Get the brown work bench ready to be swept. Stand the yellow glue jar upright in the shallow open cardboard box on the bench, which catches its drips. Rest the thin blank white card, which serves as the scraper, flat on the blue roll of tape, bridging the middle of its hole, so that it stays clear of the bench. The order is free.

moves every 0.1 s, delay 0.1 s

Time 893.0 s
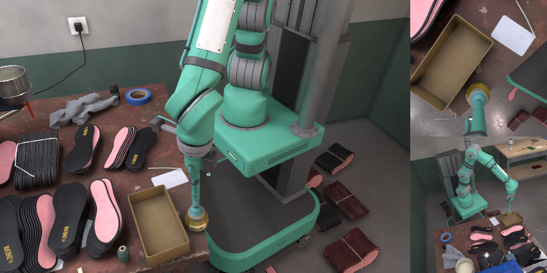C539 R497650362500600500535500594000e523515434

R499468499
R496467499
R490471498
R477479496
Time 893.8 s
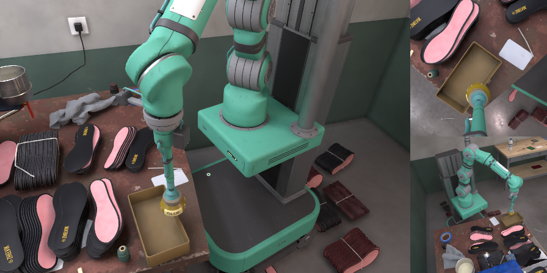C539 R479635360501600501535499594000e519515435

R479504497
R490502498
hold
hold
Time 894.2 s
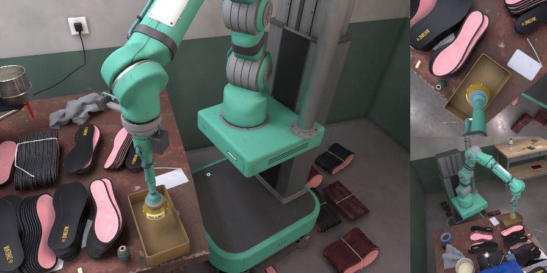C539 R473636359501600500535499594000e516516433

R500499499
R500500499
R500508499
R500518499
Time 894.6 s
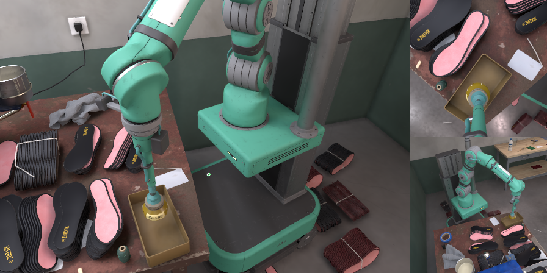C539 R473638359500600500535499594000e516517432

R500527499
R500530500
R500524500
R501515499499500501530
